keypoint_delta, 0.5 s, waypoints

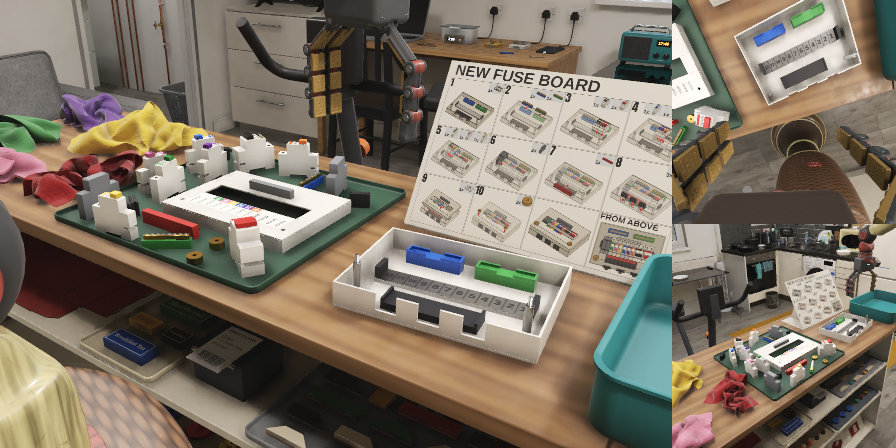R 32 216 742, 0 100 0, 63 0 -77, 132. Base. Camera 480, 0 42 91, 100 0 0

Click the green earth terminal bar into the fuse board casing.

R499500501500500500500500500 B497614501
